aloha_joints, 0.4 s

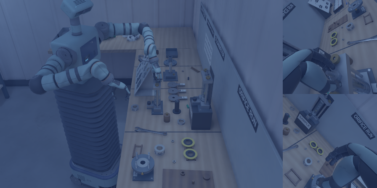R joints 49 89 -30 108 112 -78 36, 470 -349 383, 0 0 -100, 94 34 0, 40, tips 12 13 104, 20 65 105, 5 66 105. L joints 72 56 -73 106 79 -60 53, 496 102 232, -1 0 -100, -80 60 1, 25, tips 13 -20 104, 20 -58 105, 5 -59 105. Torso joints 361. Base. Camera 1018 -1309 1148, -34 75 -56, 92 39 -4
[1.258, 0.971, -1.276, 1.854, 1.379, -1.051, 0.922, 0.32, 0.013, -0.020, 0.104, 0.020, -0.058, 0.105, 0.005, -0.059, 0.105, 0.851, 1.550, -0.532, 1.885, 1.957, -1.361, 0.631, 0.50, 0.012, 0.013, 0.104, 0.020, 0.065, 0.105, 0.005, 0.066, 0.105, 0.361, 0.000, 0.000, 0.000]

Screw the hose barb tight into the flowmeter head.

[1.365, 0.809, -1.368, 1.887, 1.350, -1.723, 2.160, 0.32, 0.013, -0.020, 0.104, 0.020, -0.059, 0.105, 0.005, -0.058, 0.105, 0.851, 1.549, -0.532, 1.884, 1.956, -1.361, 0.630, 0.50, 0.012, 0.012, 0.104, 0.021, 0.066, 0.105, 0.005, 0.065, 0.105, 0.361, 0.000, 0.000, 0.000]
